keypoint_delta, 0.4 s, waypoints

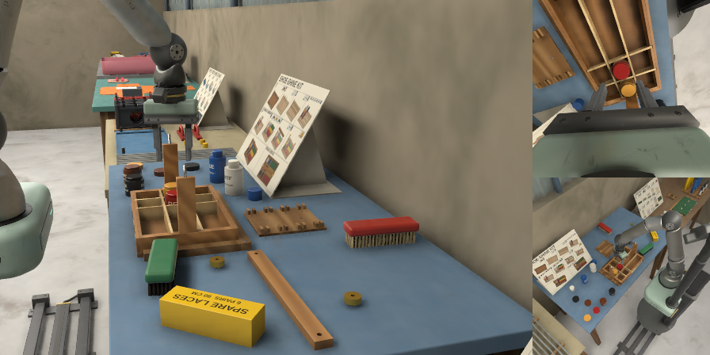R -203 296 1182, 0 100 0, -100 0 0, 53. Base. Camera 441, 0 28 96, 100 0 0

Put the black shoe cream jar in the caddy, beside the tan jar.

R485419523512500498488499485 B500500500
